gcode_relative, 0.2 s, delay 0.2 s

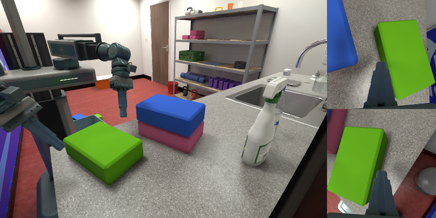R 710 40 112, 22 46 -86, 45 -83 -34, 0. L 644 254 113, 46 -24 -85, 15 -93 34, 0. Camera 1151 65 378, -73 54 -43, 60 80 -1

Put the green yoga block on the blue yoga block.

T1 G91 G1 X0.3 Y0.3 Z0.0 A-0.1 B0.2 C-0.1 S0.0
T2 G91 G1 X0.1 Y0.3 Z0.0 A0.0 B0.0 C0.0 S1.3
